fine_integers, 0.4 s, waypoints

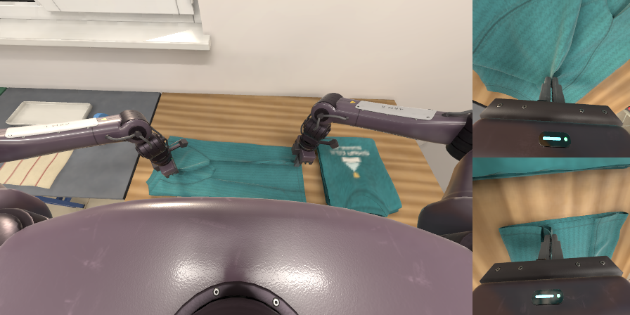R 405 -250 35, -17 0 -98, -98 2 17, 2. L 347 271 42, 0 0 -100, -85 -52 0, 3. Base. Camera 117 3 665, 44 2 -90, 4 -100 0
40526,-24982,3488,21091,-21489,-1850,233,34715,27064,4243,-27416,15309,2,307,0,0,0

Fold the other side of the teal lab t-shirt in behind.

39752,-24948,3486,21095,-21596,-1853,0,33714,26594,4339,-27185,15731,11,454,3,-6,1
